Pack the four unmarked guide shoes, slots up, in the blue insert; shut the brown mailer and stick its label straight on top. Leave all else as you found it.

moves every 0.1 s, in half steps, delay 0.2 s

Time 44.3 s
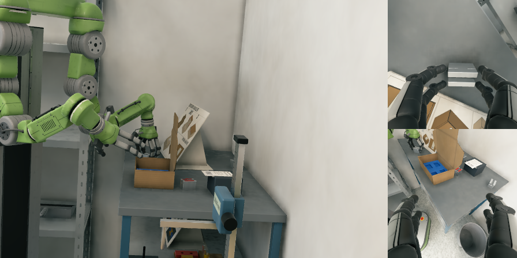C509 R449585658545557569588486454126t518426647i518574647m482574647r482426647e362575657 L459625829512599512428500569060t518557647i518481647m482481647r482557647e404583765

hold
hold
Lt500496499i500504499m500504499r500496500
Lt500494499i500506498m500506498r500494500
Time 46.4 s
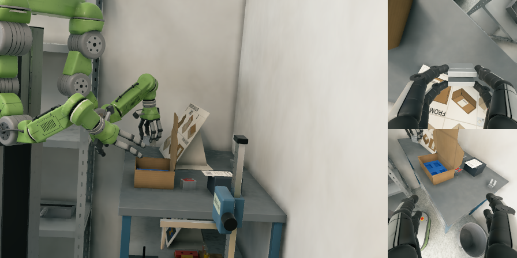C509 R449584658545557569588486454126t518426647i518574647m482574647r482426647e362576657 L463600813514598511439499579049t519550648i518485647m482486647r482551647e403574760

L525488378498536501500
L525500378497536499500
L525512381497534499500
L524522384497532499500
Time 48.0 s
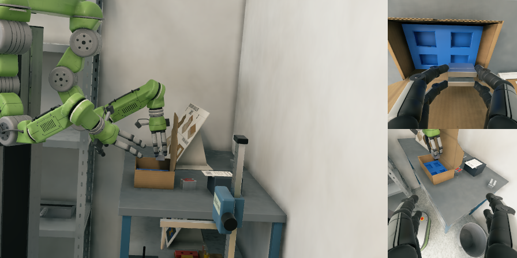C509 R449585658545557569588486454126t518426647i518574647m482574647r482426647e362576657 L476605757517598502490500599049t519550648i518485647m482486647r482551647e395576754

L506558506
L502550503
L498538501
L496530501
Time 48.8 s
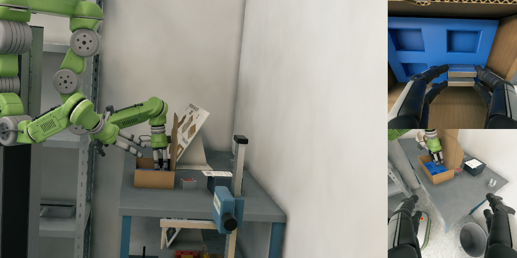C509 R449585658545557569588486454126t518426647i518574647m482574647r482426647e362576657 L478623758515599501489500599049t519550648i518486647m482486647r482551647e393580754

Lt500497496i500503499r500496499
Lt500506498i500492500m500492499r500501500
Lt500511500i500493499r500503501
Lt500507501i500493498m500493498
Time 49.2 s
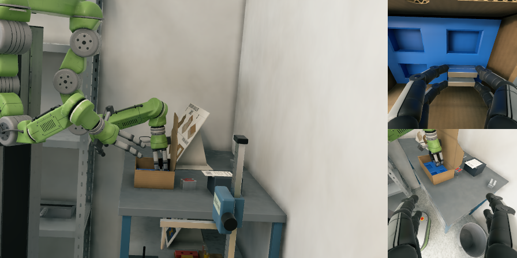C509 R449585658545557569588486454126t518426647i518574647m482574647r482426647e362576657 L478623758515599501489500599050t519552645i518485647m482485647r482552646e393580754

Lt500505501i500492499m500493500r500503501
Lt500501501i500494501m500496501r500501500
Lt500498501i500497501m500498501
L498500501t500496500
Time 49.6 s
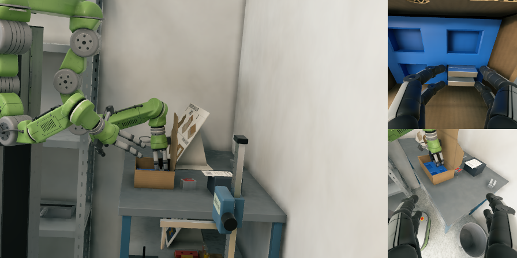C509 R449585658545557569588486454126t518426647i518574647m482574647r482426647e362576657 L478623758515599502489500599066t519560646i518478645m482477646r482555647e393580754

Lt500496500i500501500
hold
Li500502501
Li500503501
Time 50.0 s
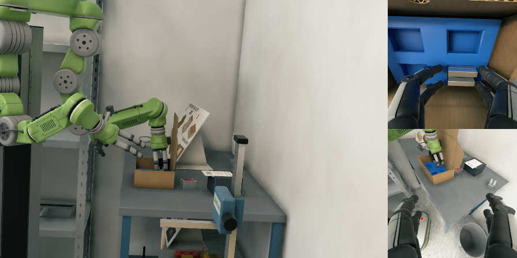C509 R449585658545557569588486454126t518426647i518574647m482574647r482426647e362576657 L478623758515599501489500599065t519557647i518476647m482475647r482555647e393580754

Li500504501
hold
L498496501t500491500i500498500m500499500r500499500
L498478501t500485500r500493500
L497452499t500483500r500490500
L492420491t500499500r500490500
L482404490r500489500
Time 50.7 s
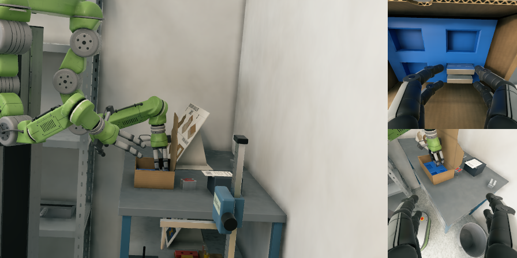C509 R449585658545557569588486454126t518426647i518574647m482574647r482426647e362576657 L478619758516599501489500599053t519544647i518475647m482474647r482550647e394579754

L460412519502500492500r500489500
L439436557502500484500r500489500
Re500498500 L429466578501500480500r500488500e424510478
L434488582503500479500t500499500i500501499m500501500r500496500
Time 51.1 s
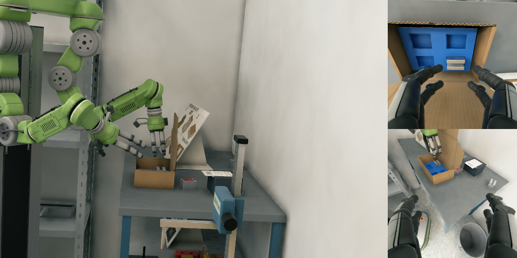C509 R449585658545557569588486454126t518426647i518574647m482574647r482426647e362576657 L470601762522598502489500599058t519549647i518474647m482474647r482537647e389575753

L450498566503500483500t500490500i500511497m500511497r500491498
L467500545502500489500t500497500i500500499m500499500r500497500
L482502524t500494500m500498500r500495500
Lt500492499i500494501m500494501
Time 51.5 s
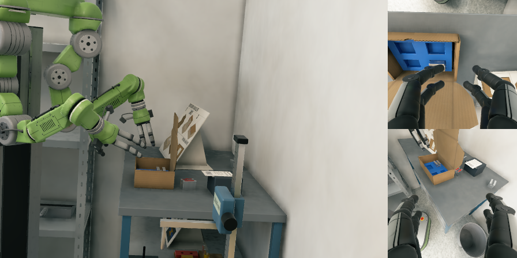C509 R448584658545557569588486454126t518426647i518574647m482574647r482426647e362575657 L461600775533594503490501599048t519544647i518479646m482479646r482529646e379577748

Lt500488500
Lt500488500
Lt500496500i500506499m500506499r500493499
Lt500487496i500521493m500521493r500478492
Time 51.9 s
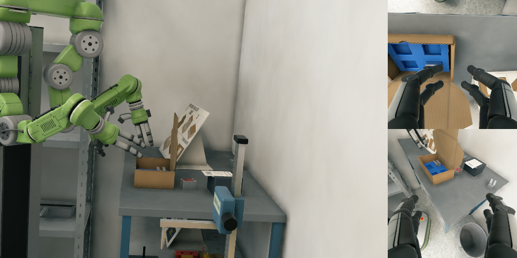C509 R449585658545557569588486454126t518426647i518574647m482574647r482426647e362575657 L460600777534594503490500599042t519532647i518474646m482474646r482526647e377578745

L504510499499500503500t500496500i500499500m500499500r500501500
L516530502500500507500
L523552502498500508500
L521564503498500508500
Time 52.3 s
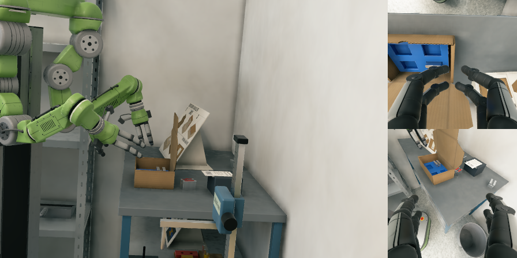C509 R448585658545557569588486454126t518426647i518574647m482574647r482426647e362575657 L461603777532595503490500599029t519525646i518480645m482480645r482520645e379578746

L513564501
L504552502501500502500
L498534501
L497514499
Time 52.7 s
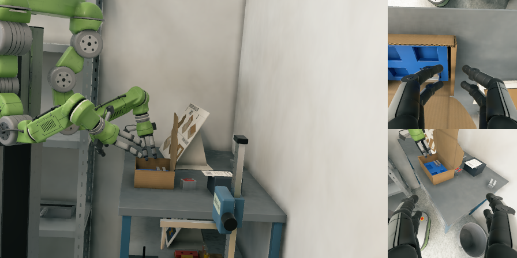C509 R449585658545557569588486454126t518426647i518574647m482574647r482426647e362575657 L464616777527596502490500599036t519526647i518474646m482474646r482526647e380580748

hold
hold
hold
L498500501t500495500i500504500m500504500r500495500
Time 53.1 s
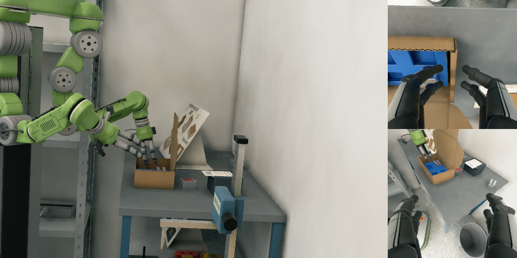C509 R449585658545557569588486454126t518426647i518574647m482574647r482426647e362575657 L464618777527596503490500599036t519526647i518474646m482474646r482526647e379581747

hold
Lt500495500i500504500m500504500r500495500
Lt500495500i500504500m500504500r500495500
Lt500495500i500504500m500504500r500495500
Lt500495500i500504500m500504500r500495500
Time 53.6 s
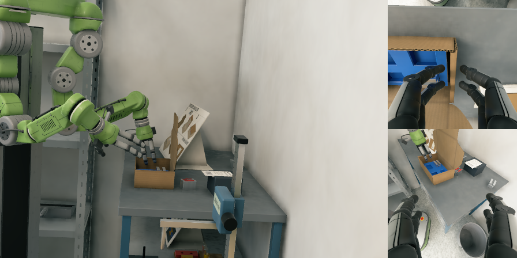C509 R449585658545557569588486454126t518426647i518574647m482574647r482426647e362575657 L464618777528596503490500599027t519521647i518478646m482478646r482521647e379581747

Lt500495500i500504500m500504500r500495500
Lt500495500i500504500m500504500r500495500
Lt500495500i500504500m500504500r500495500
Lt500496500i500504500m500504500r500495500
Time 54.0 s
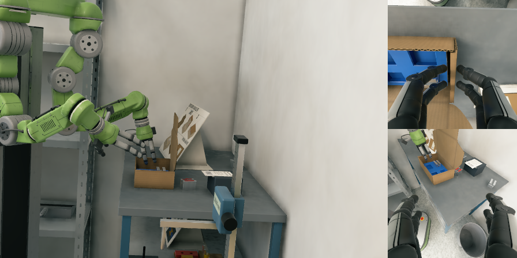C509 R449585658545557569588486454126t518426647i518574647m482574647r482426647e362575657 L464618777528596503490500599014t519514647i518483646m482483646r482515647e379581747

Lt500499500i500504501m500504501
Li500504500m500504500r500499499
Lt500498499i500501500m500501500r500498499
Lt500489495i500512494m500512494r500485493
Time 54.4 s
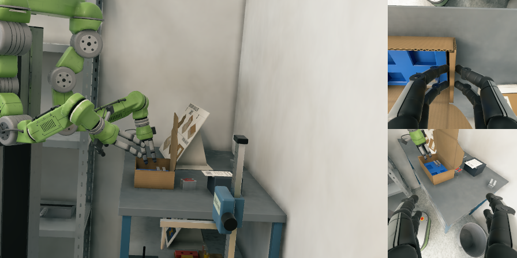C509 R449585658545557569588486454126t518426647i518574647m482574647r482426647e362575657 L464618777528596503490500599008t519512647i518487647m482487647r482512647e379581747

L500500488t500481491i500522488m500522488r500475487
L502498470i500522488m500522488r500475487
L504498455t500485493i500520490m500520490r500478489
L503498446t500487494i500519491m500518492r500480491
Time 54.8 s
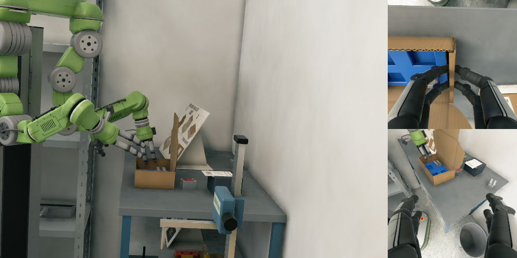C509 R449585658545557569588486454126t518426647i518574647m482574647r482426647e362575657 L465618774527596503490500599004t519509646i518489646m482489645r482509646e378580748

L503498443t500488494i500518492m500517492r500481491
L505498442i500517493m500516493r500482492
L505498442t500489495i500516493m500515493r500483492
L503498443i500515493
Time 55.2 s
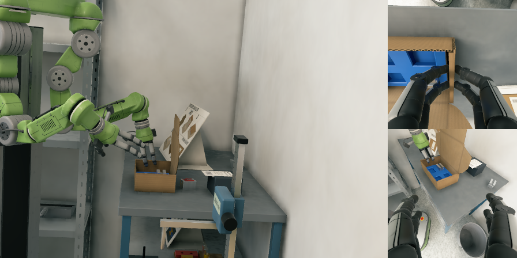C509 R449585658545557569588486454126t518426647i518574647m482574647r482426647e362575657 L466618762527596503489499599004t519509646i518489646m482489646r482509646e375580751

L504498445t500490495m500514493r500484492
L506498443m500514494r500484493
L505498442r500485493
L505498442
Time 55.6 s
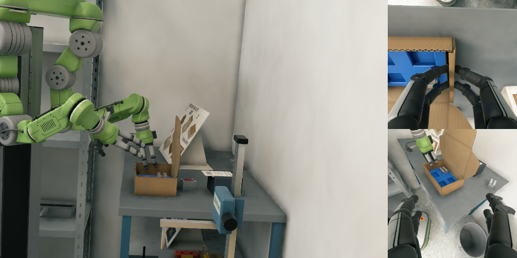C509 R449585658545557569588486454126t518426647i518574647m482574647r482426647e362575657 L467618750527596503489499599004t519509646i518489646m482489646r482509646e376580756

L504498447
L504498455
L501498468
hold
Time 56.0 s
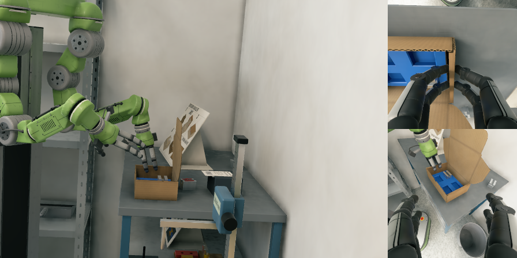C509 R449585658545557569588486454126t518426647i518574647m482574647r482426647e362575657 L468618739528596503490500599004t519509646i518489646m482489646r482509646e380580758

hold
L498498501
hold
Lt500495498i500508497m500507497r500492497
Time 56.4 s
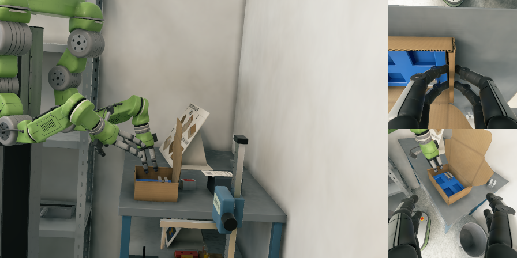C509 R449585658545557569588486454126t518426647i518574647m482574647r482426647e362575657 L468618737527596503490500599004t519509646i518488646m482489646r482510646e381580758

Lt500499500i500501500m500501500r500499500
Lt500501500i500499500m500499500r500501500
Lt500502500i500498500m500498500r500501500
Lt500502499r500502499
Lt500502500i500498500m500497500r500502500
Lt500509500i500492500m500492500r500510500
Lt500510500i500491500m500491500r500510500
Lt500509500i500493500
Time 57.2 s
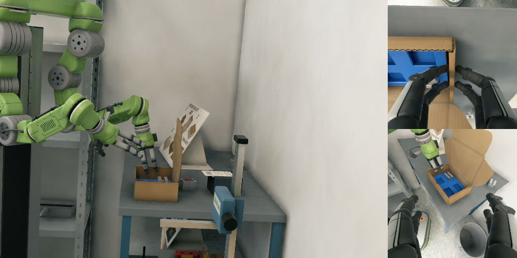C509 R449585658545557569588486454126t518426647i518574647m482574647r482426647e362575657 L468618737528596503490500599014t519514646i518484646m482484646r482514646e381580758

hold
hold
hold
L498488501
L498466501
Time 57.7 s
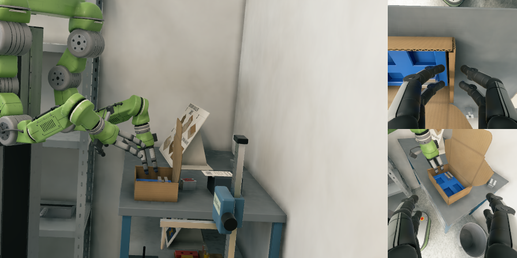C509 R449585658545557569588486454126t518426647i518574647m482574647r482426647e362575657 L468618737527596503490500599029t519523646i518477646m482477646r482522646e381580758

L493446500
Re500498500 L483430499e511494498
L476432499
L477446498
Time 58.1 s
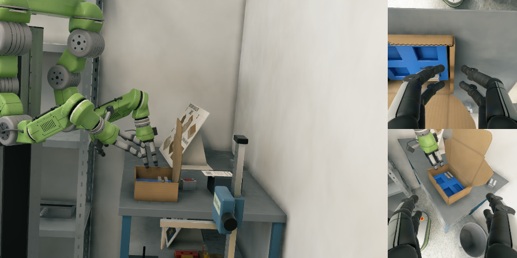C509 R449585658545557569588486454126t518426647i518574647m482574647r482426647e362575657 L467608737528596503490500599029t519523646i518477646m482477646r482522646e383579758

L484468498
L493486500
hold
hold
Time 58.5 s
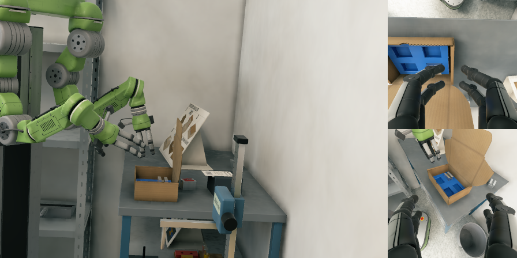C509 R449585658545557569588486454126t518426647i518574647m482574647r482426647e362575657 L464600737528596503490500599029t519523646i518477646m482477646r482522646e383577758

hold
hold
L505500523503516498500t500503500i500496500m500496500r500504500
L516502547509534496500t500509500i500491500m500491500r500510500
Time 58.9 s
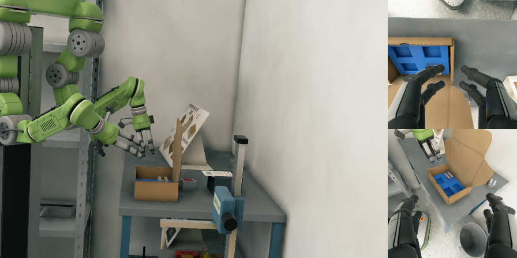C509 R449585658545557569588486454126t518426647i518574647m482574647r482426647e362575657 L464600737527596503490500599029t519523646i518477646m482477646r482522646e383577758

L527502573516552495500t500514500i500486500m500486500r500515500
L533502591520566494500t500515500i500485500m500485500r500515500
L537504600522572493500
L538504602523574492500
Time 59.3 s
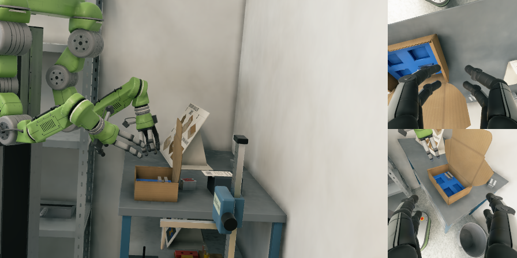C509 R449585658545557569588486454126t518426647i518574647m482574647r482426647e362575657 L469601750531595501525491596055t519536646i518465646m482465646r482535646e383579755

L545500597522574490500
L555498591523572487500
L573492574521566484500
L586486554520560482500
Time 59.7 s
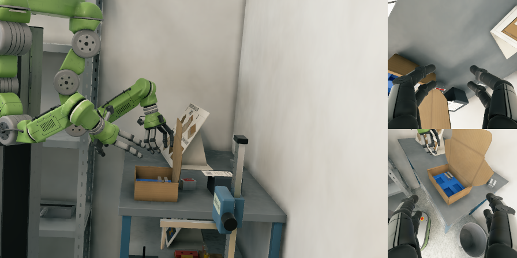C509 R449585658545557569588486454126t518426647i518574647m482574647r482426647e362575657 L480601770537593497569475568065t519541646i518459646m482459646r482540646e393582753

L598482529516548480500
L603482511510536482500
L610490497503526491500
L614502488498518501500
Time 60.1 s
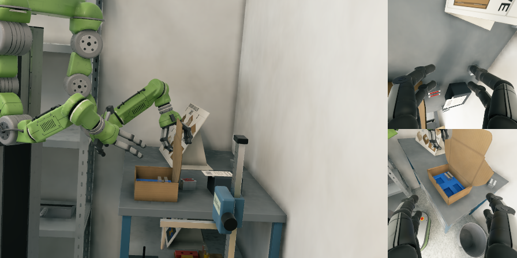C509 R449585658545557569588486454126t518426647i518574647m482574647r482426647e362575657 L500599778546588491584460537066t519541646i518459646m482459646r482540646e409582759

L617524481493508519500
L616540479490500533500
L609548477487494542500
L595548476487490542500
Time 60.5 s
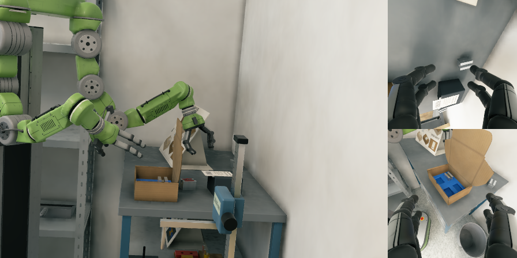C509 R449585658545557569588486454126t518426647i518574647m482574647r482426647e362575657 L524604775534593483591472531066t519541646i518459646m482459646r482540646e434574765

L568536480491492534500
L541522485495494522500
L518508491499496510500
hold
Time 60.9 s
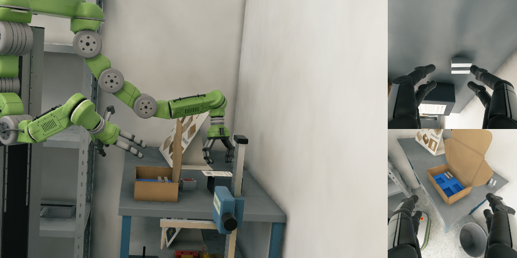C509 R449585658545557569588486454126t518426647i518574647m482574647r482426647e362575658 L539613771510597477593499536066t519541646i518459646m482459646r482540646e457556768

hold
hold
hold
hold
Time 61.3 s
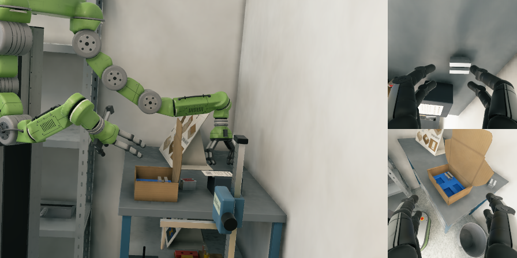C509 R448584658545557569588486454126t518426647i518574647m482574647r482426647e362575658 L539613771509597478593500537066t519541646i518459646m482459646r482540646e458555768

hold
L498496497
hold
hold
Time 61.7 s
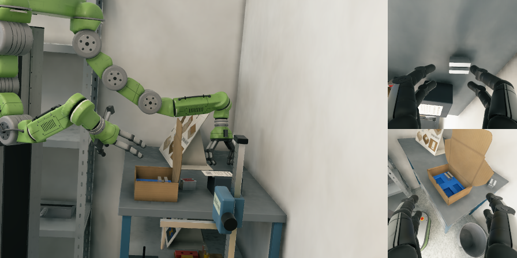C509 R449585658545557569588486454126t518426647i518574647m482574647r482426647e362575657 L540613771509597478593500537066t519541646i518459646m482459646r482540646e458555768

hold
hold
Lt500515500i500511501m500510501r500513500
hold
Lt500513500i500511501m500510501r500512500
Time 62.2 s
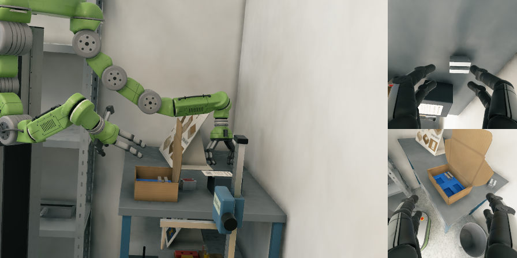C509 R449585658545557569588486454126t518426647i518574647m482574647r482426647e362575657 L540613770509597478593500537066t519541646i518460646m482459646r482541646e459555768

Li500511500m500511500r500508500
Lt500502500i500511499m500511500
Li500509499m500510499
Lr500502500
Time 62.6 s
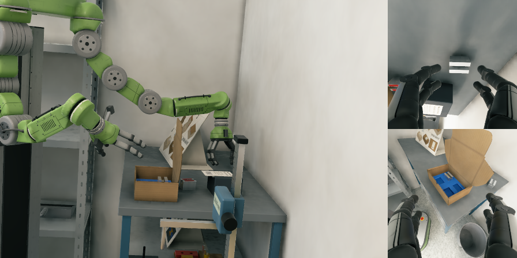C509 R449585658545557569588486454126t518426647i518574647m482574647r482426647e362575657 L540613770509597478593500537067t519557647i518473647m482472647r482555647e459555768

Lm500503500r500501500
hold
hold
hold
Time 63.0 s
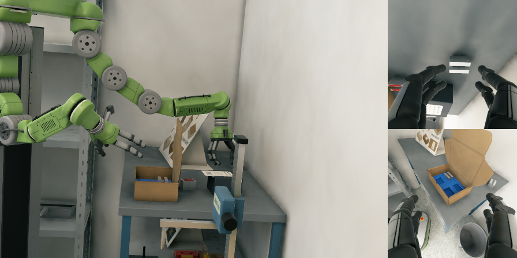C509 R449585658545557569588486454126t518426647i518574647m482574647r482426647e362575657 L540613770509597478593500537061t519557647i518480647m482480647r482557647e459555768

hold
L494496499
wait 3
L498514494504500502500
L501530490508502505500
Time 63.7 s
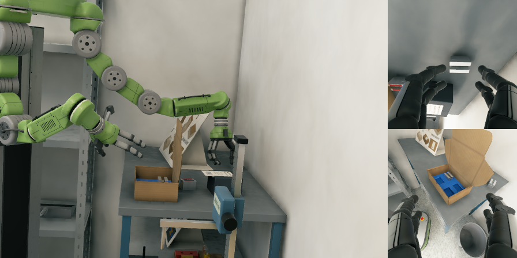C509 R449585658545557569588486454126t518426647i518574647m482574647r482426647e362575657 L540613770509597478593500537061t519557647i518480647m482480647r482557647e458555768

L502542489509502503500
L501546490
L498540494504500499500
L499528498
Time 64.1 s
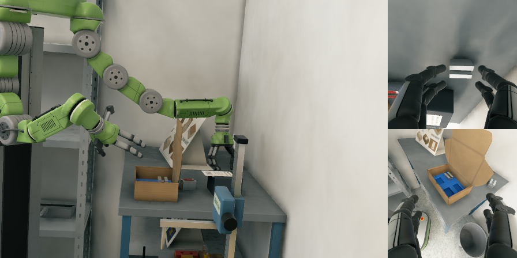C509 R449585658545557569588486454126t518426647i518574647m482574647r482426647e362575657 L540621769506598482593501536061t519557647i518480647m482480647r482557647e460554766

L497514499
hold
hold
hold
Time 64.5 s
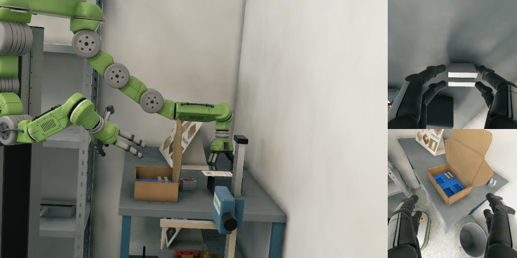C509 R449585658545557569588486454126t518426647i518574647m482574647r482426647e362575658 L540625769506598484593500536061t519557647i518480647m482480647r482557647e461554766

Lt500492500i500507500m500507500r500492500
hold
hold
Lt500495500i500504500r500496500
Lt500494500i500506499m500506498r500493500
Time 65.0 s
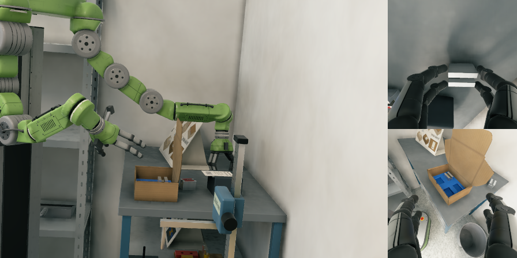C509 R449585658545557569588486454126t518426647i518574647m482574647r482426647e362575657 L540625769506598484593500536051t519551646i518484647m482485647r482552647e461554765

Lt499492500i500508498m500508497r500491500
Lt499491500i500511497m500510496r500489500
Lt499490501i500512496m500511496r500488500
Lt500490501i500514495m500513495r500487500
hold
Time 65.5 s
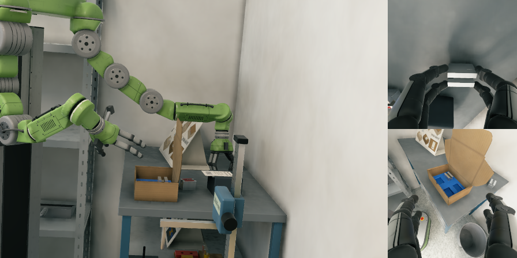C509 R449585658545557569588486454126t518426647i518574647m482574647r482426647e362575657 L540625769506598484593500536049t518550646i518485648m482485647r482551646e461554765

hold
L497474499
L497448499
L494420502499496498500
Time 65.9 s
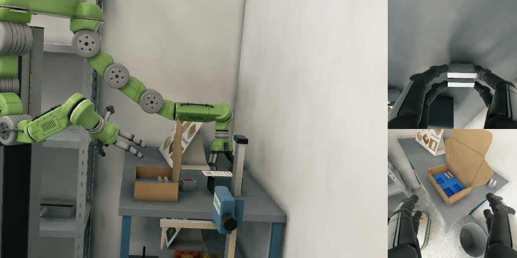C509 R449585658545557569588486454126t518426647i518574647m482574647r482426647e362575657 L540625769506598484593500536049t518550647i518485648m482485647r482551646e460554765

L485404503499492498500
L472396509497482495500
L459402515496472493500
L442412521495460489500
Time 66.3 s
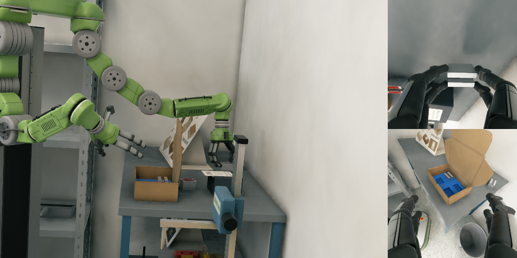C509 R449585658545557569588486454126t518426647i518574647m482574647r482426647e362575658 L539609769509598483591499541049t518550647i518485648m482485647r482551646e456557766

L433416525494452487500
L424422526491448487500
L423424524491446487500
L420428524497442485500
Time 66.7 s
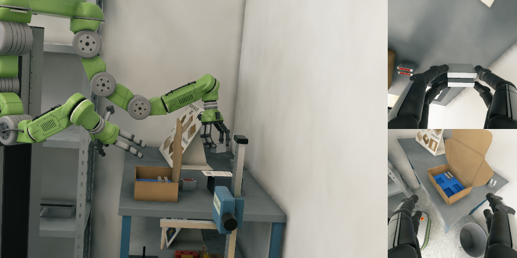C509 R449585658545557569588486454126t518426647i518574647m482574647r482426647e362575657 L527591774523596485575493566049t518550647i518485648m482485647r482551646e443563766

L417434519503442483500
L407448508518442484500
L402462500532440484500
L402476490545442485500
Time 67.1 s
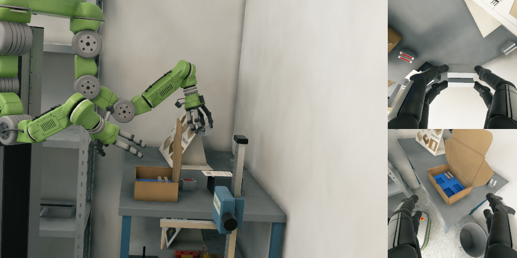C509 R449585658545557569588486454126t518426647i518574647m482574647r482426647e362575657 L511577779539592498540485590049t518550647i518485648m482485647r482551646e426568762

L404492481553446489500
L404506470555448493500
L407516456550450496500
L420528435531460499500
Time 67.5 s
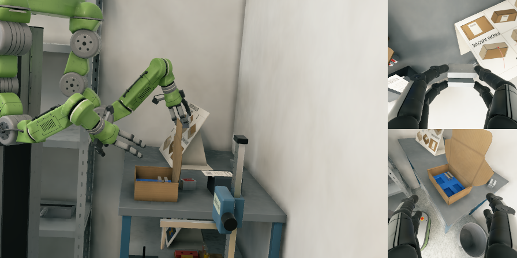C509 R449585658545557569588486454126t518426647i518574647m482574647r482426647e362575657 L494574778541583537505457590049t518550647i518485648m482485647r482551646e412575754

L435538418509474503500
L453546406483488507500
Re500502500 L468550397464498507500e468418514
L475552392453502509500
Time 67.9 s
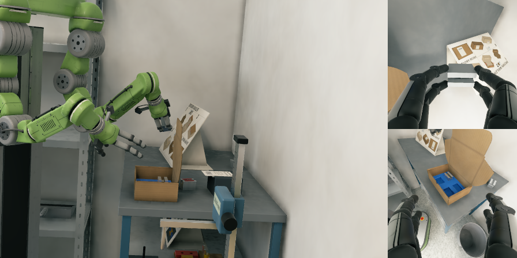C509 R449585658545557569588486454126t518426647i518574647m482574647r482426647e362575657 L475580763527572564480439577049t518550647i518485648m482485647r482551646e398572752

L478554390451504508500
L480556389449504510500
L479554392451504508500
L479548399454504506500
